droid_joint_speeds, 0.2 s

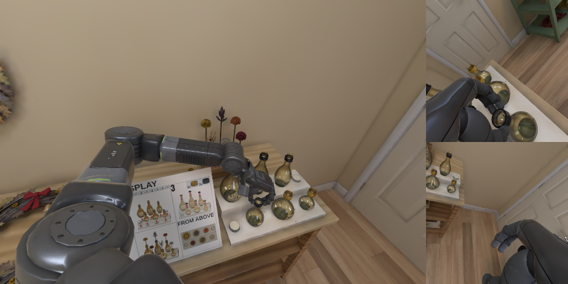R joints 132 89 -94 111 105 -87 1, 347 -398 1265, 0 0 -100, 90 43 0, 43, tips 15 18 124, 24 76 126, 7 76 125, -10 40 66, -21 39 60. L joints 63 61 -79 111 69 -46 7, 437 196 953, 0 0 -100, -70 71 0, 26, tips 15 -27 124, 24 -68 125, 6 -68 125, -10 -42 58, -21 -41 53. Torso joints 388. Base. Head 43 37. Camera 54 58 1495, 58 55 -60, 68 -73 0

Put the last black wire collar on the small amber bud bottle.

[0.00, 0.00, 0.00, 0.00, 0.00, 0.00, 0.00, 0.55, 0.000, 0.000, 0.000, 0.000, 0.000, 0.000, 0.000, 0.000, 0.000, 0.000, 0.000, 0.000, 0.000, 0.000, 0.000, -0.09, -0.03, -0.03, -0.05, -0.08, 0.08, 0.01, 0.89, -0.004, 0.034, 0.008, 0.001, -0.014, 0.002, 0.000, -0.019, 0.005, 0.000, 0.000, 0.001, 0.000, 0.000, 0.000, 0.000, 0.000, 0.000, 0.00, 0.00, 0.00]
